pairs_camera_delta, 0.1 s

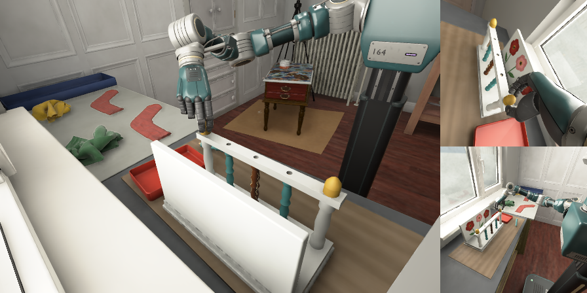R -39 -58 585, 5 84 55, 14 53 -83, 27, tips 15 25 124, 24 68 125, 6 68 125, -10 41 58, -22 41 52. Base. Camera 484, -5 -83 -55

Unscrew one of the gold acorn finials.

position x=+1 y=+0 z=+0 rotation rx=+1.5 ry=+22.6 rz=+14.7 grip=+2 thumb thumb_x=+0 thumb_y=+0 thumb_z=+0 index index_x=+0 index_y=+0 index_z=+0 middle middle_x=+0 middle_y=+1 middle_z=+0 ring ring_x=+0 ring_y=-1 ring_z=+7 little little_x=+1 little_y=-1 little_z=+4 | base forward=+0 left=+0 turn_left=+0.0
